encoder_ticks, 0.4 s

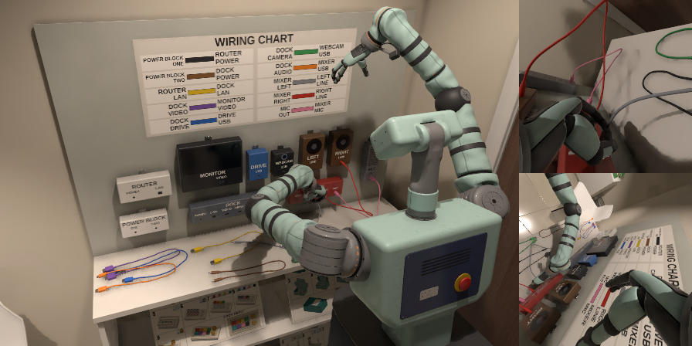R joints 141 44 -69 49 145 -116 -1, 532 -82 607, 44 -29 -85, 27 94 -18, 81, tips 13 -10 103, 18 89 104, 3 90 105. L joints 83 30 -68 71 99 -53 -31, 611 -38 93, 38 0 -93, 1 100 0, 0, tips 15 -32 89, 16 -44 91, 5 -38 52. Torso joints 204. Base. Camera -504 613 921, 82 -31 -48, -35 -94 1
3655,2544,1268,2607,3693,723,2032,81,13,-10,103,18,89,104,3,90,105,2989,2390,1277,2857,3169,1449,1700,0,15,-32,89,16,-44,91,5,-38,52,204,0,0,2048

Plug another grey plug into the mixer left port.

3652,2538,1268,2595,3690,724,2024,81,13,-10,103,18,89,104,3,90,105,2990,2372,1288,2809,3192,1441,1660,0,17,-50,78,20,-27,79,5,-38,52,204,0,0,2048
